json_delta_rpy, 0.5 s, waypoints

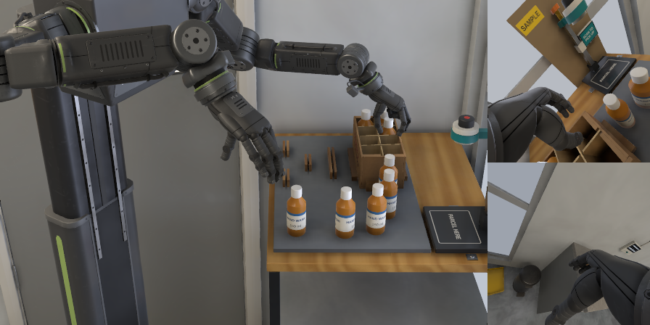R 524 -215 469, 0 0 -100, 100 0 0, 81, tips 13 -10 103, 18 89 104, 3 90 105, -11 90 102, -24 88 86. L 422 536 170, 2 1 -100, -93 -36 -2, 34, tips 13 -16 104, 20 -63 106, 6 -62 105, -8 -34 56, -17 -33 50. Base. Camera 1107 -1042 1044, -51 70 -49, 82 57 -3

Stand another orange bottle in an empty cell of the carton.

{"right": {"position": {"x": -0.2, "y": -0.3, "z": 0.1}, "rotation": {"roll": 0.1, "pitch": -0.1, "yaw": 0.0}}, "left": {"position": {"x": 33.9, "y": -68.4, "z": -8.9}, "rotation": {"roll": -0.3, "pitch": 0.1, "yaw": -1.2}, "thumb": {"thumb_x": 0.1, "thumb_y": 0.2, "thumb_z": 0.0}, "index": {"index_x": 0.0, "index_y": 0.2, "index_z": 0.0}, "middle": {"middle_x": 0.0, "middle_y": -0.1, "middle_z": 0.0}, "little": {"little_x": 0.2, "little_y": 0.0, "little_z": 0.1}}}
